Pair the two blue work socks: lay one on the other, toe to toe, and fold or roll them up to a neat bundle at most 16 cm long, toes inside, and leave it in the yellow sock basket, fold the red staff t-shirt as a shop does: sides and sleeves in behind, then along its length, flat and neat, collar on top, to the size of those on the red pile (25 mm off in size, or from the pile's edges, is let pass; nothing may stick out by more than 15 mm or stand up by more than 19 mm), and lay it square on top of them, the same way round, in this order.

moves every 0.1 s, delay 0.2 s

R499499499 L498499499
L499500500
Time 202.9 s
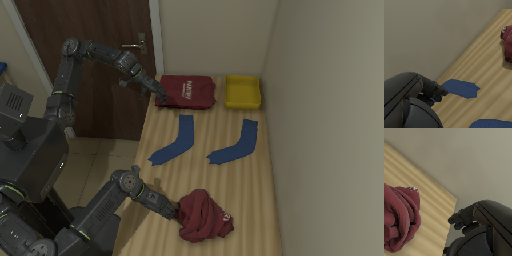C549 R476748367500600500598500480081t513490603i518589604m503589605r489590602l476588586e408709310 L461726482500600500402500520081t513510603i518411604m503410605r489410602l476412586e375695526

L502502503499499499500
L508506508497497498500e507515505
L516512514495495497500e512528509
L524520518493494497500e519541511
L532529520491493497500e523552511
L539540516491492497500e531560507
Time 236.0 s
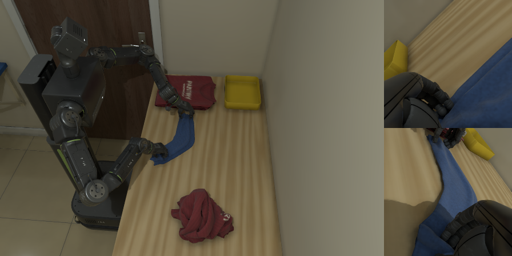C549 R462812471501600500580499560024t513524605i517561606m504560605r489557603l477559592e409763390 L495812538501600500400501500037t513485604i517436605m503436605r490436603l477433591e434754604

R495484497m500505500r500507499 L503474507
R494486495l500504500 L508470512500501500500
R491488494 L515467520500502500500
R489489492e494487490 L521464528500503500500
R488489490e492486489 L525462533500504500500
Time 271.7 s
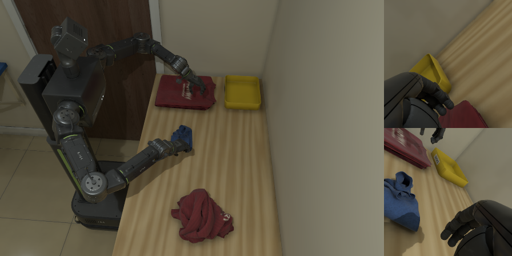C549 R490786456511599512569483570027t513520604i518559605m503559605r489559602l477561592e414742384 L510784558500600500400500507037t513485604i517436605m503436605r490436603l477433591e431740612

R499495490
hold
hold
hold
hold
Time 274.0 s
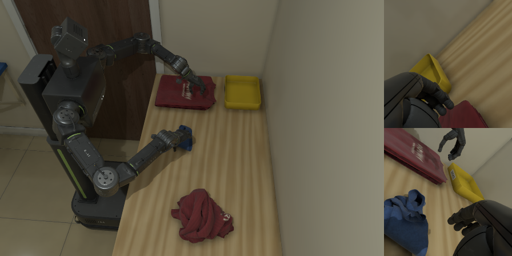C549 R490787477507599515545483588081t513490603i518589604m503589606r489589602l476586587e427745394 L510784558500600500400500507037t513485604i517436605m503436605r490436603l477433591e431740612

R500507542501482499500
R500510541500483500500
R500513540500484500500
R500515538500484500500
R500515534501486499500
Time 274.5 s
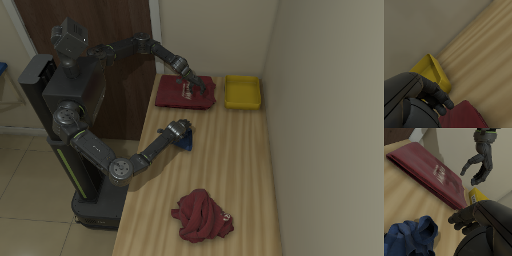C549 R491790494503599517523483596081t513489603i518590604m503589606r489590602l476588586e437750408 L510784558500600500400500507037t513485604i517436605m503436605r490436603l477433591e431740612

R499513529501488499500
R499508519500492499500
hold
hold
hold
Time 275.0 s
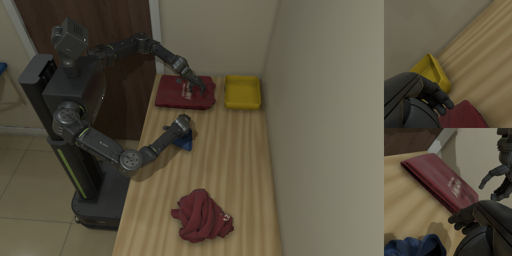C549 R491795505501599517507483598081t513489603i518590604m503589606r489590602l476588586e441754419 L510784558500600500400500507037t513485604i517436605m503436605r490436603l477433591e431740612

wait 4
R499499498
hold
hold
hold
Ri501507497m500509498r499507497l499504497
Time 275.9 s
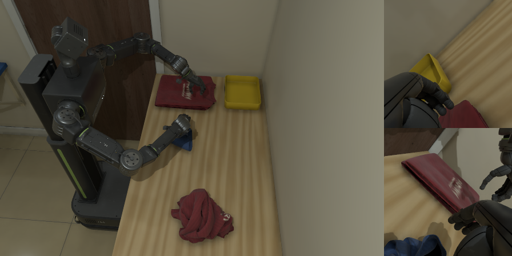C549 R491795505502599517507483598081t513489603i518590604m503589606r489590602l476588586e441754419 L510784558500600500400500507037t513485604i517436605m503436605r490436603l477433591e431740612

Ri501505498m500513496r498512495l497503498
Ri501505498m500513496r498512495l497503498
Ri501505497m500512495r499512494l498503498
Rm500509496r499511493
Ri501505497m500508497r499509494l499504497
Rm500505498
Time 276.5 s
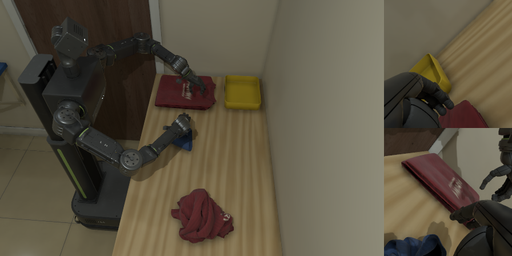C549 R491795505502599517507483598081t513489603i519596601m503606600r487605596l474589585e441754419 L510784558500600500400500507037t513485604i517436605m503436605r490436603l477433591e431740612

Rm500504498
Ri500505497m500504498l499504497
hold
Ri500505497m500503499
Ri501505497m500502499l499503497
Rl499503497
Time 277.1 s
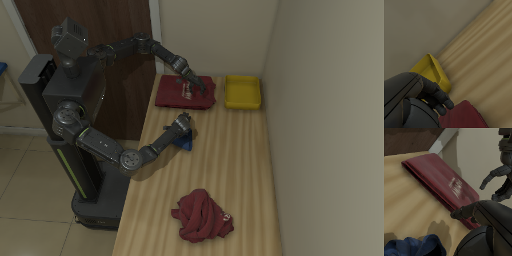C549 R491795505502599517507483598081t513489603i519599600m503616596r486612591l473593582e441754419 L510784558500600500400500507037t513485604i517436605m503436605r490436603l477433591e431740612

Ri501505497
R499503499i500505497l499503497
R499508498i500505497
R499514497i500505497
R499519497i500504496l499503497
R498522496i500504496e497508502
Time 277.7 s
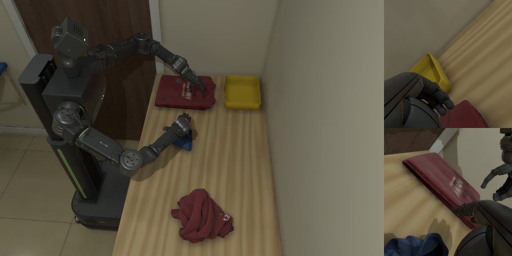C549 R491798504501599517507483598081t513489603i520606596m503617595r486612591l473594581e441755419 L510784558500600500400500507037t513485604i517436605m503436605r490436603l477433591e431740612

R498524496i500504496l499503497
R498522496l499503497
R499520496i501505496
R499515497l499503497
R499509498i501504496l499503497
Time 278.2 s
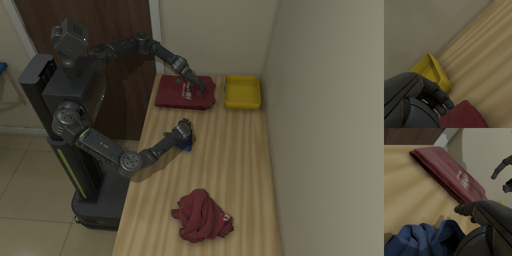C549 R491808503501599517507483598081t513489603i520609593m503617595r486612591l472595580e439759420 L510784558500600500400500507037t513485604i517436605m503436605r490436603l477433591e431740612

Ri500504497l499503497
Rl499503497
hold
Ri500501499l499503497
Rl499503497
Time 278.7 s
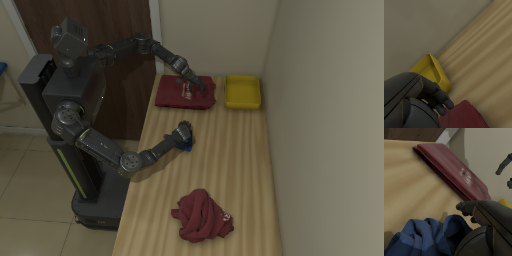C549 R491809502502599516507483598081t512489603i521612591m503617595r486612591l472596579e439760420 L510784558500600500400500507037t513485604i517436605m503436605r490436603l477433591e431740612

R498502500499500500500
R499503500496500501500l499503497
R499503501494500501500l499503497
R499504500494500501500
R499503500496500500500
hold
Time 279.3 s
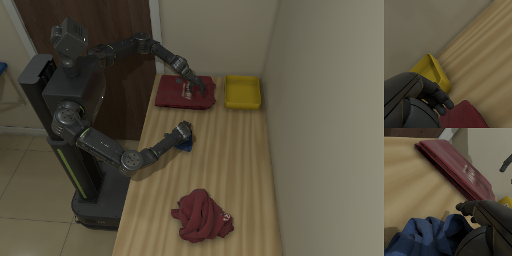C549 R491810503501600510507490599081t512489603i520611592m503617595r486612591l471599577e440758422 L510784558500600500400500507037t513485604i517436605m503436605r490436603l477433591e431740612

hold
hold
Ri499496503m500492504r501494504l501498502
Ri498491506m500488507r502489507l504494506
Ri498489507m500488506r502489507l503494505
Ri500489506m499488505r500488506l500491507
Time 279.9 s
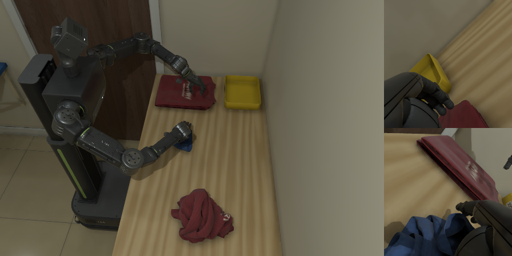C549 R491810503501600508507492599081t512489603i520608594m503613598r487609593l471598578e441758423 L510784558500600500400500507037t513485604i517436605m503436605r490436603l477433591e431740612

Ri501488506m499487505r498488505l496490507
Ri503488505m498487504r496487505l497489506
Ri502488504m499487503r497487504l497489505
Ri501487503m500487502r499487503l498489504
Ri499487503m500487502r501487502l498488503
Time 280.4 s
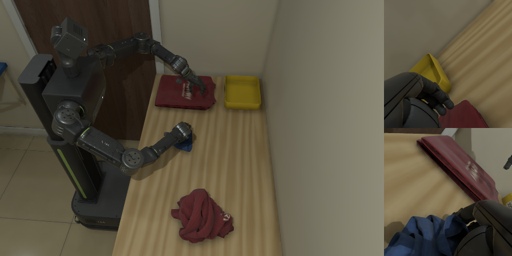C549 R491810503501600508507492599081t513488603i520587605m502593606r485590603l471583588e441758423 L510784558500600500400500507037t513485604i517436605m503436605r490436603l477433591e431740612

Ri499487502m500487501r502487501l499488503
Ri499487501m500487500r502487500l501489502
Ri499487500m501487499r502487500l503490501
Ri499487500m501488499r501488499l504490500
Ri499487499m501489499r501488498l505490500
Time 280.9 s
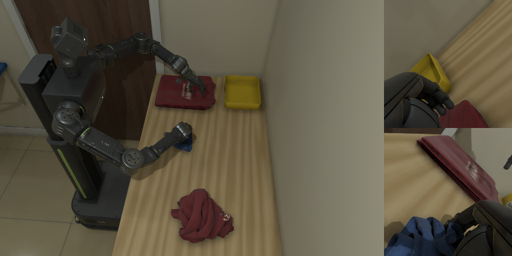C549 R491810503501600508507492599069t513488603i520566609m502572608r487569605l469565593e441758423 L510784558500600500400500507037t513485604i517436605m503436605r490436603l477433591e431740612

Ri499487498m501490499r501488497l505490499
Ri499493499m500490499r502489497l504491498
Ri499496499m500490498r502490497l504491498
Ri499497499m500490498r501491498l503493498
Ri500499499m501490497r501493498
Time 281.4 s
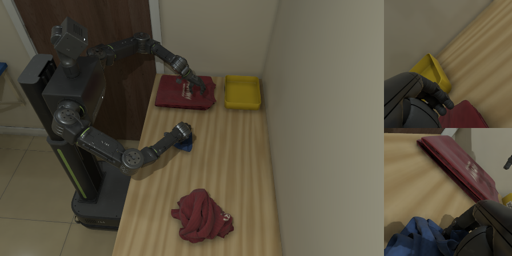C549 R491810503501600508507492599051t513488603i518550607m503554606r489549601l476549591e441758423 L510784558500600500400500507037t513485604i517436605m503436605r490436603l477433591e431740612

Ri500499499m501491497
Ri500498499
Ri500496498
Ri500496498
Ri500496498
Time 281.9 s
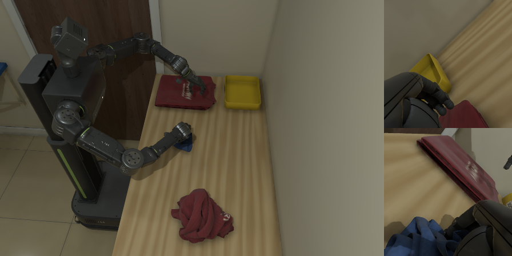C549 R491810503501600508507492599044t513488603i518545605m504543603r490542599l478544590e441758423 L510784558500600500400500507037t513485604i517436605m503436605r490436603l477433591e431740612

hold
hold
R499496499
R498491498
R498485497502500500500
R498481497
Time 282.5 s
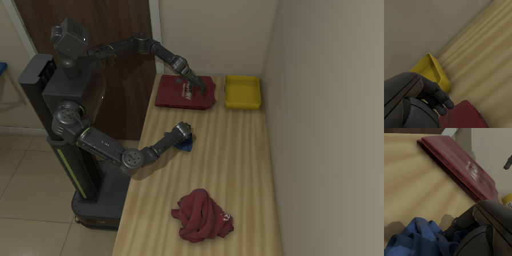C549 R491810503501600508507492599042t513488603i518542603m504542603r490542599l478544590e441757422 L510784558500600500400500507037t513485604i517436605m503436605r490436603l477433591e431740612

R499480497
R499481497501500500500
R499487498
hold
hold
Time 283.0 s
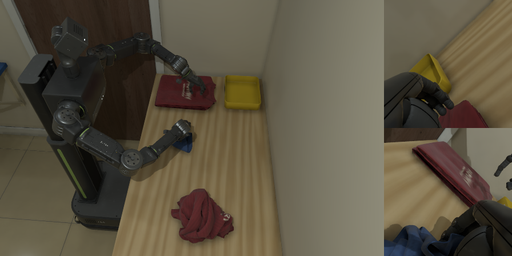C549 R491803502501599510507490599041t513489603i518542603m504542602r490542599l478544590e441755420 L510784558500600500400500507037t513485604i517436605m503436605r490436603l477433591e431740612

hold
hold
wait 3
R499499498t500503501i500502501m500503501r500502501l500502500
R499495493500503500500t500518502i500529502m500530503r499525503l499523503
R499490486500507500500t500513501i500531502r499532503l499528502e496491485
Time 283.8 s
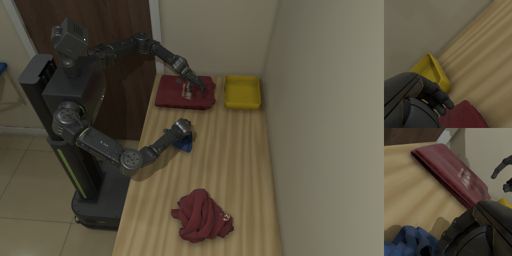C549 R491802502501599510507490599040t513489603i518542603m504542602r490542599l478544590e441754419 L510784558500600500400500507037t513485604i517436605m503436605r490436603l477433591e431740612

R500484478500511500500i500527500l499524500
R500481473500513500500i500513499m500512499r500513500l501512498
R501479470500515500500r500506499l500506498
R501479468499516500500l500505499
R501480466499517500500
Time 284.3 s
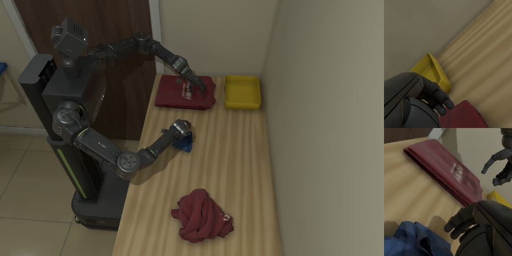C549 R491797494502600510520490598059t513503604i518575605m504574605r489574603l477574592e438750410 L510784558500600500400500507037t513485604i517436605m503436605r490436603l477433591e431740612

R501481465499517501500l500501500
R501482463499516501500l500501500
R501484462499516501500
R502486459499517501500
R502486457498518501500e481486477
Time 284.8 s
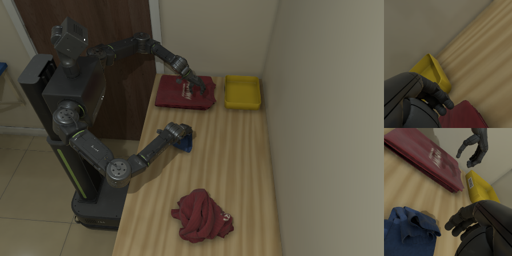C549 R492789480504600508543491590061t513502604i518576605m504576605r489577602l477578591e431744399 L510784558500600500400500507037t513485604i517436605m503436605r490436603l477433591e431740612

R502487454498519501500e480485477
R502487452498519501500
R502488451498519502500
R502488451498519502500
R502489452498519502500
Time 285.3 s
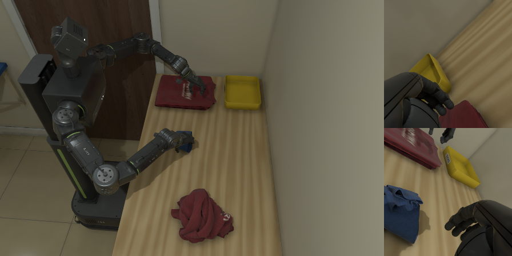C549 R494783458504600504568494573061t513502604i518576605m504576605r489577602l477578591e422739389 L510784558500600500400500507037t513485604i517436605m503436605r490436603l477433591e431740612

R503489454498518502500
R502490457498517502500
R502491460498516502500
R502492464499514502500
R501493470499512501500
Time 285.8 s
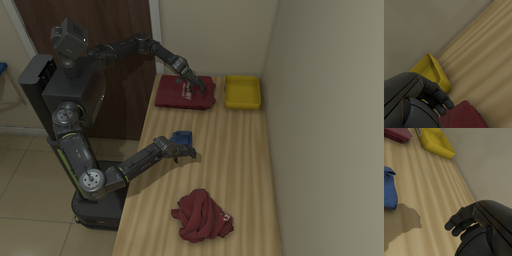C549 R495778439501600501585498553061t513502604i518576605m504576605r489577602l477578591e414736383 L510784558500600500400500507037t513485604i517436605m503436605r490436603l477433591e431740612

R500495481
R500497490
hold
hold
hold
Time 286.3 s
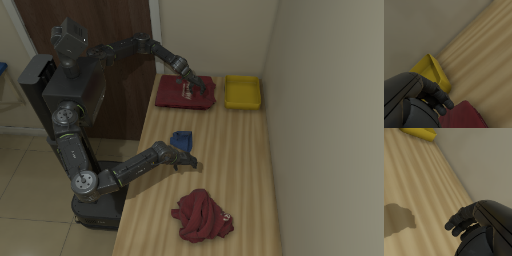C549 R496777431500600500590500544061t513502604i518576605m504576605r489577602l477578591e411735381 L510784558500600500400500507037t513485604i517436605m503436605r490436603l477433591e431740612

hold
hold
hold
R498499502
hold
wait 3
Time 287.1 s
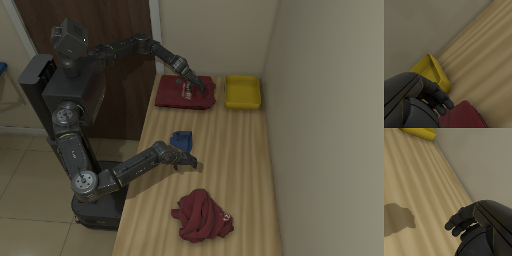C549 R496777431501600500590500544061t513502604i518576605m504576605r489577602l477578591e411735381 L510784558500600500400500507037t513485604i517436605m503436605r490436603l477433591e431740612

L497500495500503500500t500506500i500494500m500494500r500494500l500495500
L495500490500507500500t500512500i500488500m500489500r500488500l500491500e503497498
L494501485500511500500t500516500i500484500m500484500r500484499l500488498
L493500482500514500500t500518500i500484500m500483500r500485499l500488496
R499500500 L492501479500515500500t500515499i500486499m500485500r500488500l500489495
L491501477500517500500
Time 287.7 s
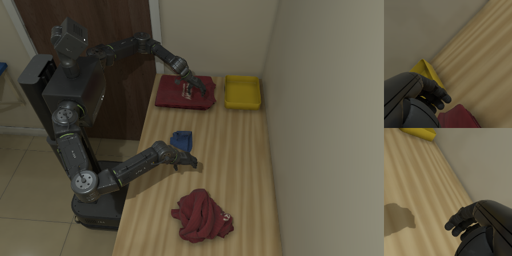C549 R496777431501600500590500544061t513502604i518576605m504576605r489577602l477578591e411734381 L509785554500600500402500518070t513502605i517419606m503420605r490420602l477421590e432739612

L490501476500518500500r500494500
L490502475500519500500
L489502474499519500500l500499500
L489502473499520500500
L489502473499520500500l500499499
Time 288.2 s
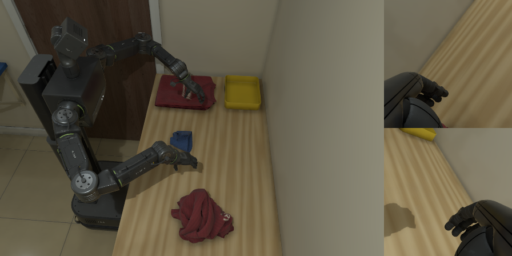C549 R496777431501600500590500544061t513502604i518576605m504576605r489577602l477578591e411735381 L505785543500600500410500543081t513510603i517413605m503411605r489410602l477413586e434740610

L489502473500521500500
L489502473500521500500
L489502472500521500500
L490502474499520500500
L490502474499520500500
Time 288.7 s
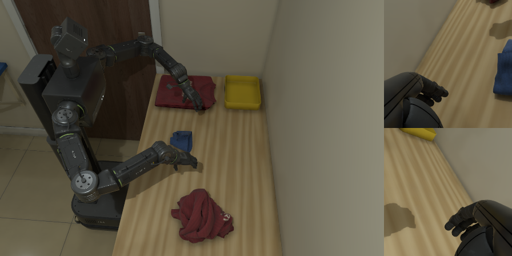C549 R496777431501600500590500544061t513502604i518576605m504576605r489577602l477578591e411735381 L501787532500600500427500568081t513511603i517413605m503411605r489410602l477412585e437742606

L490502476500519500500
L491503477500518500500e511500487
L491503479500517500500
L491504480500517500500
L491504481500518500500
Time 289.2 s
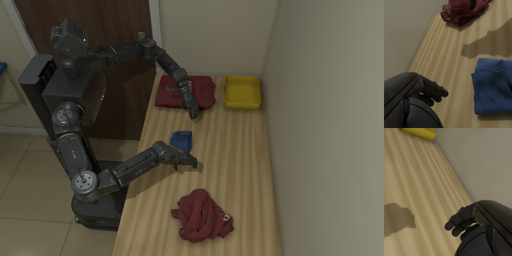C549 R496777431501600500590500544061t513502604i518576605m504576605r489577602l477578591e411735381 L498788521500600500449500586081t513511603i517413605m503411605r489410602l477412585e442743601

L491506481500518500500
L492506481499518500500
L492507481499518500500
L492508481500518500500
L491508481500517500500
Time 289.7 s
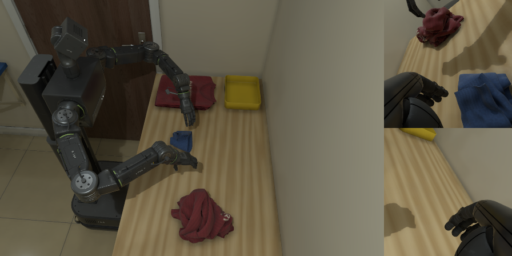C549 R496777431501600500590500544061t513502604i518576605m504576605r489577602l477578591e411735381 L494791512500600500476500597081t513511603i517413605m503411605r489410602l477412585e445745595

L491508482500517500500
L492508483500516500500
L492508484500516500500
L493508485500515500500
L493507486500514500500
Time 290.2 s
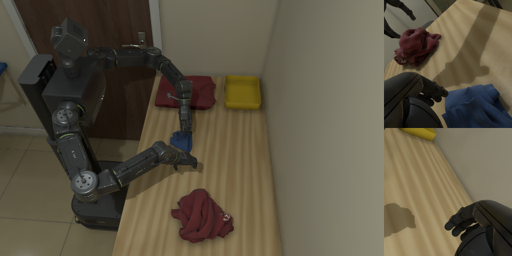C549 R496777431501600500590500544061t513502604i518576605m504576605r489577602l477578591e411735381 L491794505500600500498500600081t513511603i517413605m503411605r489410602l477412585e449748587

L494507486499513499500
L494506488499512499500
L495505490500510500500
hold
L497501497500503500500
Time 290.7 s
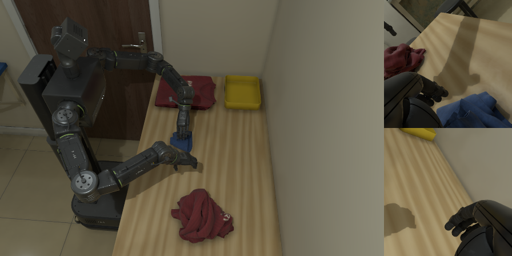C549 R496777431501600500590500544061t513502604i518576605m504576605r489577602l477578591e411735381 L489798499500600500518500598081t513511603i517413605m503411605r489410602l477412585e451751581

hold
hold
L499499501
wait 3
L500500502
hold
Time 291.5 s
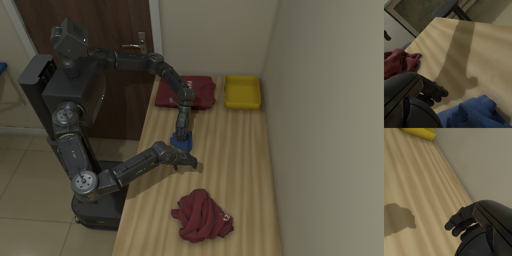C549 R496777431501600500590500544061t513502604i518576605m504576605r489577602l477578591e411735381 L489798498500600500519500598081t513511603i517413605m503411605r489410602l477412585e451751580

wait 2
L499499501l500503502
Lt500503499i500495498m500498499
Lt500509496i500487494m500493496r500496498l500500501
Lt499515491i500481489m500487492r500489493l499492495
Lt499517488i500482487m501485490r500486491l499487490
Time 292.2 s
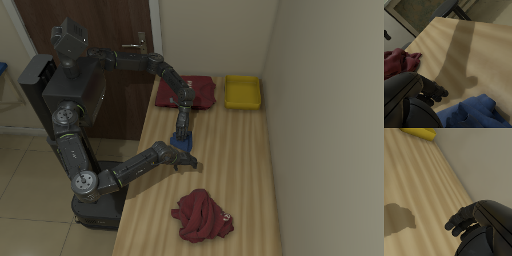C549 R496777431501600500590500544061t513502604i518576605m504576605r489577602l477578591e411735381 L489798499500600500519500598081t513512603i517411604m503409605r489410602l477415587e451751580

Lt498512490i500487490m501485490r500486490l498485487
Li501492492m500491493l498487487
Li500497496m500495496r500493494l498491490
Lt500501498l499496495
L499500501t502501499
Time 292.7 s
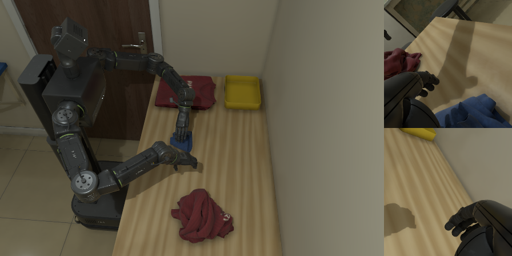C549 R496777431501600500590500544061t513502604i518576605m504576605r489577602l477578591e411735381 L489798499500600500519500598081t511530590i518389590m503390592r489392590l474396572e451751580

L499504501
L499510501
L499516500
L499519500e499506496
L499522501
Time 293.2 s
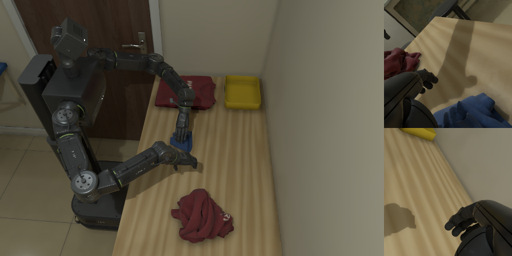C549 R496777431501600500590500544061t513502604i518576605m504576605r489577602l477578591e411735381 L489801499500600500519500598081t512531589i517390589m503389591r489389588l474395571e451752579

L499523501
L499524501
L499522501
L499520501
L499516501
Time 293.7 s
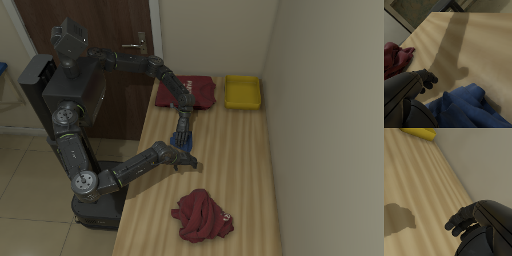C549 R496777431501600500590500544061t513502604i518576605m504576605r489577602l477578591e411735381 L489810499500600500519500598081t513531589i517390589m503389591r489389588l474395571e450756578

L498511501
hold
hold
hold
L500501500
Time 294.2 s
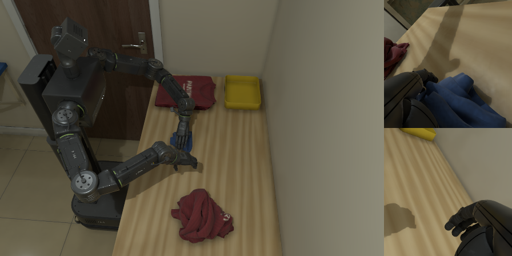C549 R496777431501600500590500544061t513502604i518576605m504576605r489577602l477578591e411735381 L489815499500600500519500598081t513531589i517390589m503389591r489389588l474395571e449758577

L500503500
L499503500
L499502501
hold
hold
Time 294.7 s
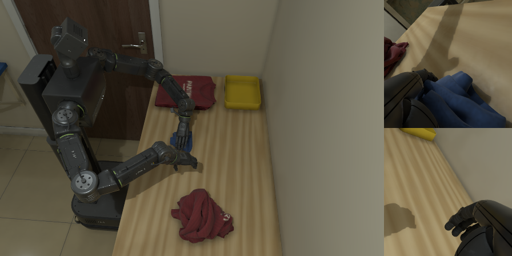C549 R496777431501600500590500544061t513502604i518576605m504576605r489577602l477578591e411735381 L489816498500600500519500598081t513531589i517390589m503389591r489389588l474395571e449759576

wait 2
L499498501t500495505i500506505m500506505r500505505l502505506
L499497501t500490508i500511509m500512509r500511509l502509510
L499496501t500489508i500511509m500512509r500512509l502505505
Lt500492506i500505504m500506504r500506504l501505504
Lt500497503m500501500r500506503l500504503
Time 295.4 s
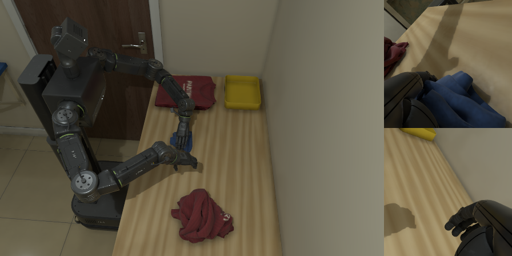C549 R496777431501600500590500544061t513502604i518576605m504576605r489577602l477578591e411735381 L489816499500600500519500598081t513523596i517399597m504399599r489398595l476403578e449759577

Lt500502498i500504501m500502500r500506504l500506505
Lt500497500i500508503m500505501r500507504l500505504
Lt500486505i500517508m500513506r500509504l500507505
L499499501t500484506r500511503l500508505
Lt500487504
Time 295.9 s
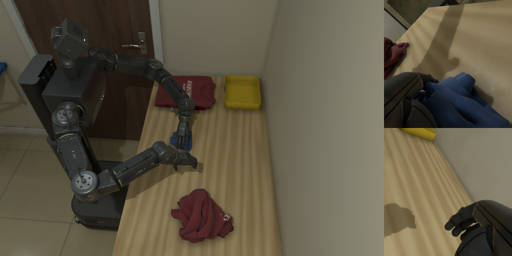C549 R496777431501600500590500544061t513502604i518576605m504576605r489577602l477578591e411735381 L489816498500600500519500598081t513517599i517408602m504405601r489407600l476410584e449759577

Lt500495502
Lt500496501i500504501m500507502r500503500l501502501
L499500502t500494501i500505501m500508501r500503500l501502501
L499499502t500493501i500505501m500508501r500503500l500502502
L499498501t500493501i500505501m500509501r500504500l500503502
L499498501t500488503i500511500m500513500r500508500l500506503
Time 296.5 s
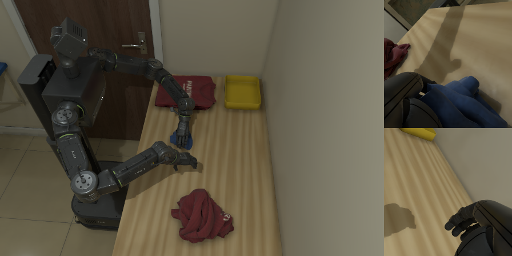C549 R496777431501600500590500544061t513502604i518576605m504576605r489577602l477578591e411735381 L489815498500600499519501598073t513502604i517419606m504414605r490417602l477417588e449758577

L499498501t500489503r500510500l500508503
Lt500491502i500508499m500508500l500507502
Lt500493500i500504499r500505500l500505501
Lt500494499i500503499m500503500r500503500l500503500
Lt500494499i500504500m500503500r500504500l500503500
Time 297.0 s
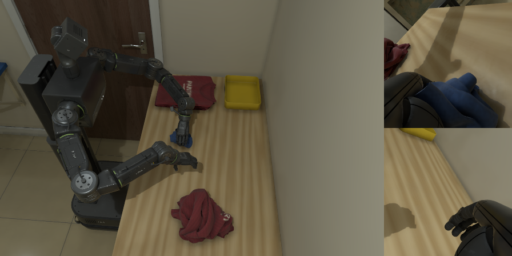C549 R496777431501600500590500544061t513502604i518576605m504576605r489577602l477578591e411735381 L489814499500600500519500598051t513492607i517430606m504427605r490427602l477426592e449758577

Lt500494499i500504500m500504500r500505500l500504500
Lt500496499m500504500r500505500l500505500
Lt500500499m500504500r500506500l500505500
Lt500496498i500508499m500510499r500508500l500507500
Lt500498499r500511500l500511500
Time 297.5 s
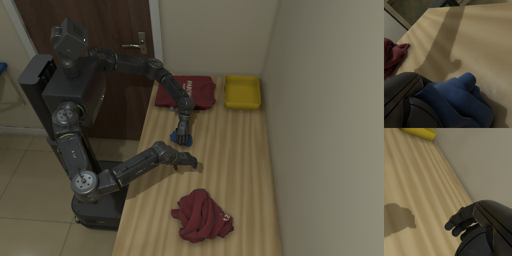C549 R496777431501600500590500544061t513502604i518576605m504576605r489577602l477578591e411735381 L489814499500600500519500598040t513486606i517435606m504432605r490433602l476432592e449758577

Li501505500m500506500r500509500
Li501502500m500503500r500507500l501507500
Lm500502500r500505500
Li500502500m500502500l501503500
Lm500502500r500503499
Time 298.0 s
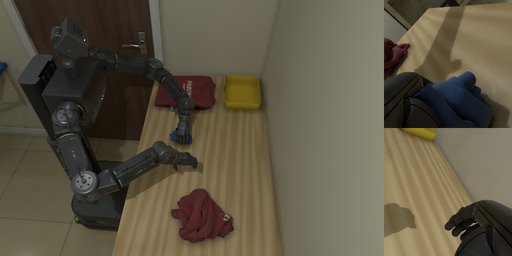C549 R496777431501600500590500544061t513502604i518576605m504576605r489577602l477578591e411735381 L489814499500600500519500598032t513486605i518442605m504441605r489444603l477444592e449758577

L499497501l500502500
L499494501i500502500m500502500r500503500l500502500
L500490501t500498500
L500486502l500502500
L500484502m500501500r500502499
